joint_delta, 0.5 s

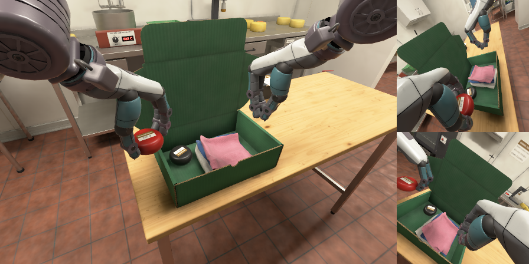R joints 147 61 -94 125 84 -65 38, 651 -150 178, 1 0 -100, 85 52 1, 0, tips 21 50 153, 30 64 154, 5 63 154. L joints 127 57 -71 137 76 -80 52, 577 104 159, 0 0 -100, -88 47 0, 62, tips 21 -16 153, 29 -98 155, 6 -99 155. Torso joints 290. Base. Head 0 37. Camera 262 0 413, 80 0 -60, 0 -100 0

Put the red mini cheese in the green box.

R500500500500500501500501t500503499i500498500m500500500 L499395463476427462606486t501490500i500507499m500503499 B500500500
